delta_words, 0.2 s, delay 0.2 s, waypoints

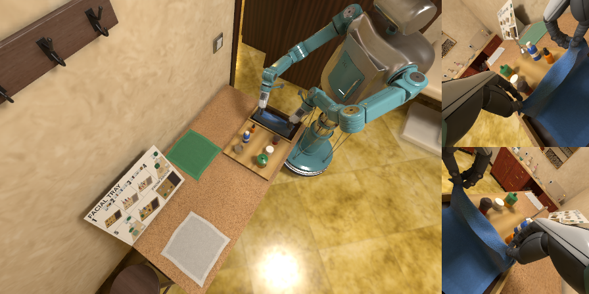R 256 1102 818, 0 100 0, -38 0 -93, 0, tips 20 42 123, 22 57 126, 4 53 124. L 417 1090 710, 0 100 0, 72 0 69, 0, tips 15 -44 123, 22 -58 126, 2 -51 123. Base. Camera 1223, 1 89 46, 100 -1 0

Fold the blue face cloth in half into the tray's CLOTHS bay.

R right 2 down 3 away 4t501535480i497473487m500491495 L right 3 down 4 away 4 tipaway 0t505468481i497526487m502508495 B500500500
